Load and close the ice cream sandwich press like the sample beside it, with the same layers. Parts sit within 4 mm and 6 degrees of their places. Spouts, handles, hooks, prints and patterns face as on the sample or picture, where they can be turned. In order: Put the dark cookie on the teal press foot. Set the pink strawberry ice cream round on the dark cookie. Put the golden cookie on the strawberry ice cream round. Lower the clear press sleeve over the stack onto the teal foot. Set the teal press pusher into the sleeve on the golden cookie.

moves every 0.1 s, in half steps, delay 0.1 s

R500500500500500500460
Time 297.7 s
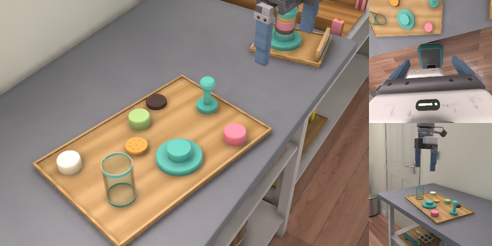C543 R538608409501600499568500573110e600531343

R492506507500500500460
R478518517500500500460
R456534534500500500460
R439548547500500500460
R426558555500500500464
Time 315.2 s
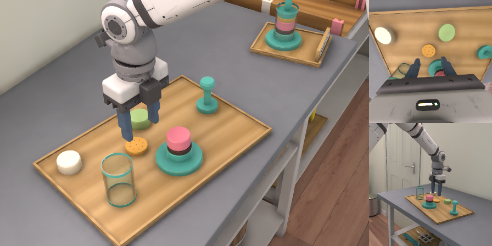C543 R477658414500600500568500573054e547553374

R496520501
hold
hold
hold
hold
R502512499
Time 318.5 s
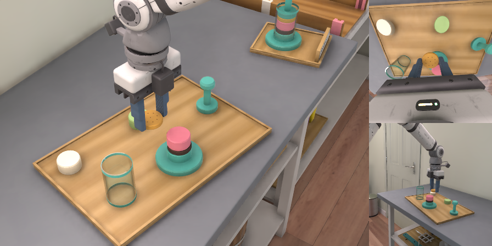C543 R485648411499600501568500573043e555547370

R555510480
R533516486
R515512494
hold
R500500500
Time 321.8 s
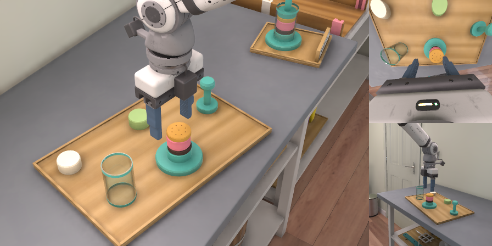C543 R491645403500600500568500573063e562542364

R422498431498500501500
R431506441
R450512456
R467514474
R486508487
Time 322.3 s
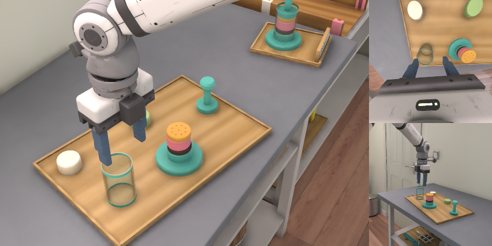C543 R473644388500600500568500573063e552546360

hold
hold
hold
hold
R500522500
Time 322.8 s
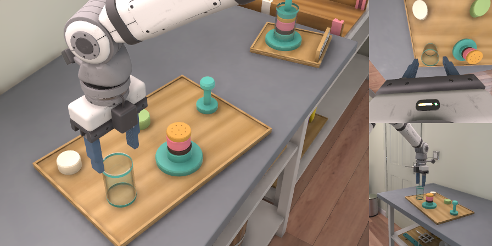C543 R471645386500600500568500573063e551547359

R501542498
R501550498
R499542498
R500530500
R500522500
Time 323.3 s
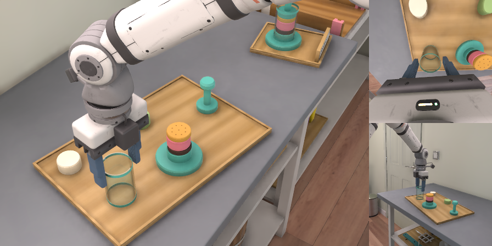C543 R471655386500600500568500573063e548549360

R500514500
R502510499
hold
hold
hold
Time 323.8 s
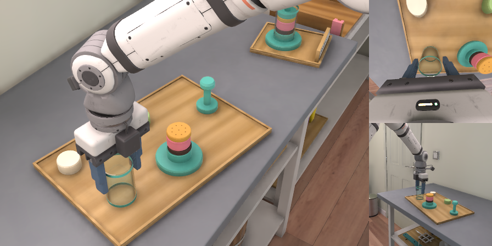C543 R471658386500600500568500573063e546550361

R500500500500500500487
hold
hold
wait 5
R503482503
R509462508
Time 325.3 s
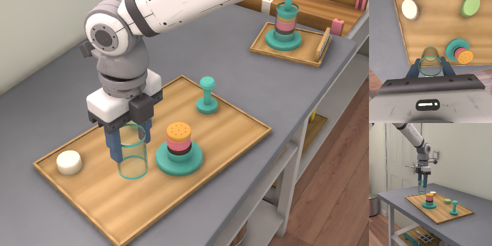C543 R478644392500600500568500573051e556544361

R565448558
R564468554
R556488548
R539508533
R520518517
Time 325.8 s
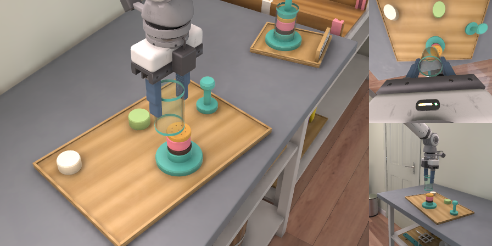C543 R493634405499600499568501573051e568539362

R506516505
R501508502
hold
hold
hold
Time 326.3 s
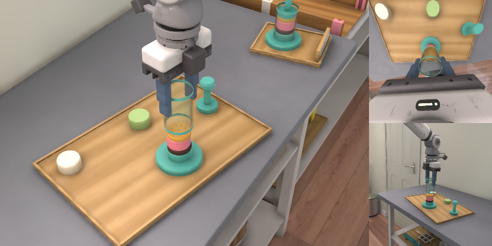C543 R496636408500600500568500573051e568539363

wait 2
R500506500
R500516500
R500526500
R500530500
R500532500
R500532500
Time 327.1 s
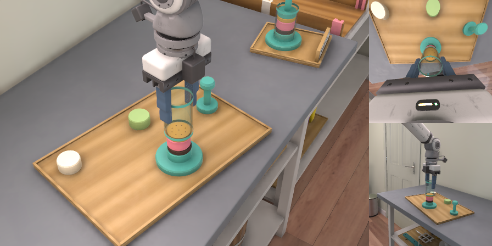C543 R496641408500600500568500573051e566540364

R500532500
R500532500
R500532500
R500532500
R500528500
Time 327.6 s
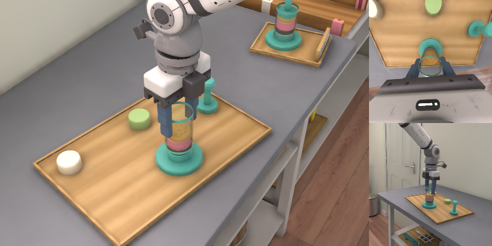C543 R496649408500600500568500573051e563542366

R502522499
R502516499
R500510500
hold
hold
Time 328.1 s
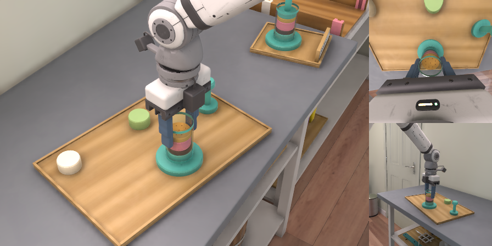C543 R496655408500600500568500573051e561543367

R500500500
hold
hold
R500500500500500500511
hold
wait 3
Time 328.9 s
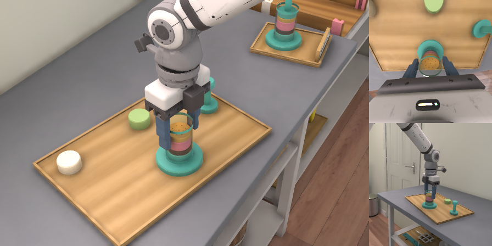C543 R496655408500600500568500573062e561543367

hold
R500480500
R500458500
R501428502
R504414507
R514422535
R527446565
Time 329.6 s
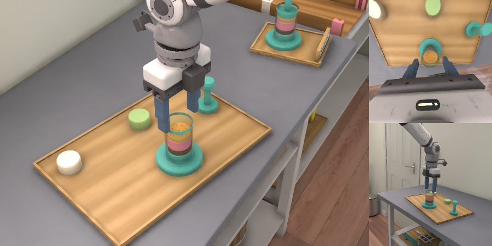C543 R496642408500600500568500573062e566540365

R536482589
R538508595
R538528595502500499500
R536538594
R533542584
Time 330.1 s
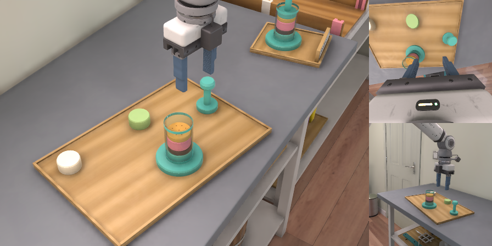C543 R504638429500600499568501573062e568542372

R529540571
R520534548
R512526528
R505514511
hold
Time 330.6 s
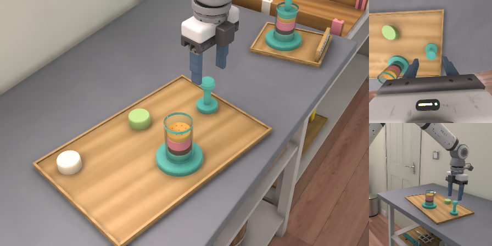C543 R510647444500600500568500573062e566547382

hold
R500500500
hold
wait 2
R498510501500500500480
R494522502
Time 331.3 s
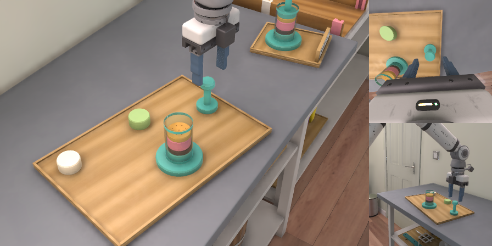C543 R510648445500600500568500573062e565547383

R494530502
R498530501
R502526499
R500520500
R500512500
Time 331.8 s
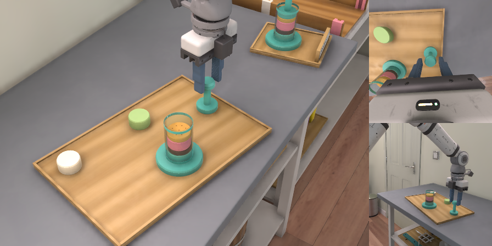C543 R509655445500600500568500573042e563549385

R500506500
R500502500
R500502500
hold
hold
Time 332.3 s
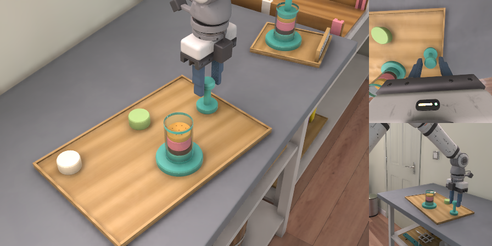C543 R509656445500600500568500573042e563550386

hold
R500498500500500500486
hold
hold
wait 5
R499478496
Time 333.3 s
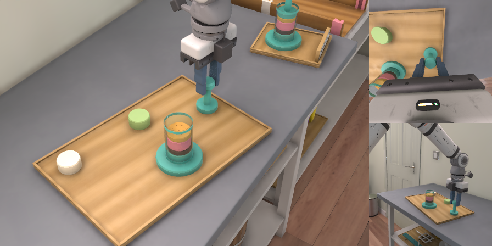C543 R509656445500600500568500573030e563550386

R497454488
R489428468
R478418444
R470416425
R467424416
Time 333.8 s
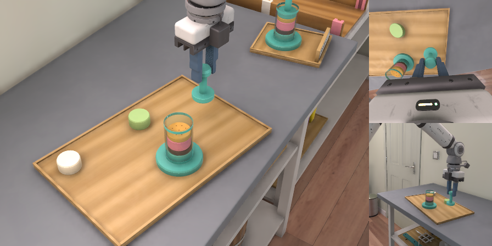C543 R506642437500600500568500573030e566545379

R466432410
R463442407
R463458407
R466476412
R476500438
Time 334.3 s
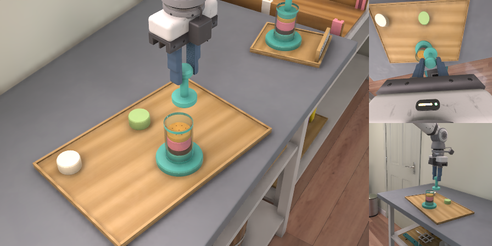C543 R498628415500600501568499573030e570539365

R488516466498500501500
R495518489
hold
hold
hold
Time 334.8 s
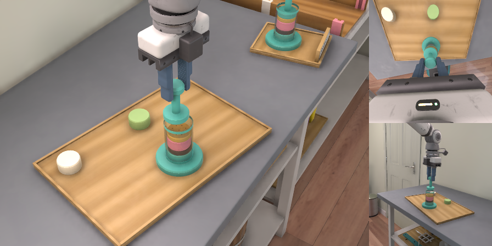C543 R495630408500600500568500573030e569539362

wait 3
R506506498
R510516497
R508524498
R502528501
R500526500
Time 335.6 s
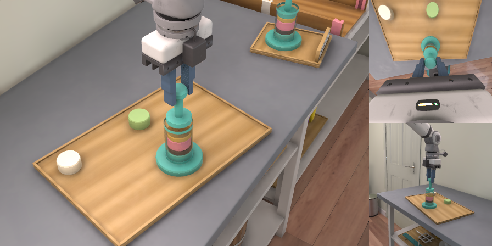C543 R496633408500600500568500573030e569539362

R500522500
R500516500
R500510500
R500504500
hold
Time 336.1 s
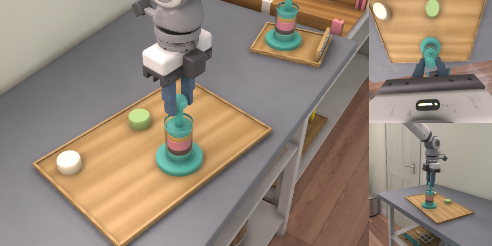C543 R496638408500600500568500573030e567540363

hold
R500500500500500500518
hold
hold
hold
hold
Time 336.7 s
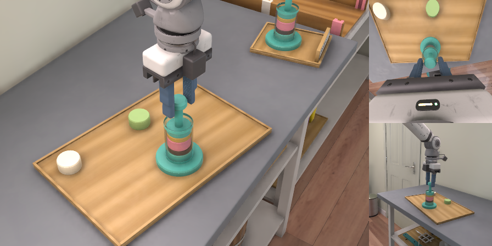C543 R496638408500600500568500573044e567540363

hold
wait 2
R502478499
R502454499
R500428500
R500420500
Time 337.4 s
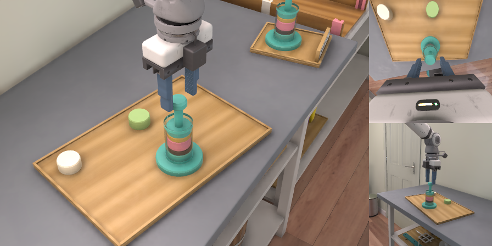C543 R496632408500600500568500573048e569539362

R500430500
R502450499
R500476500
hold
hold
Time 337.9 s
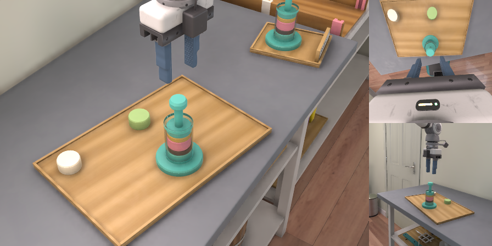C543 R496619408500600500568500573048e573537360

hold
hold
R500498500
hold
hold
R500500500
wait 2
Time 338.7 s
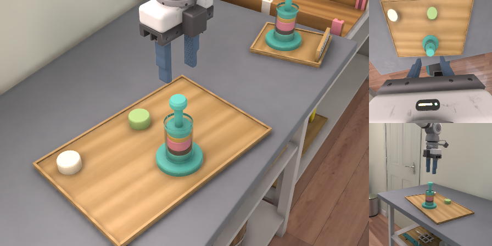C543 R496619408500600500568500573048e573537360

hold
hold
hold
hold
hold
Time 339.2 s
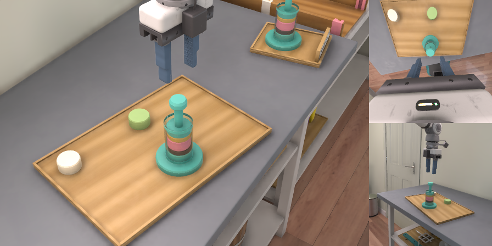C543 R496619408500600500568500573048e573537360

done
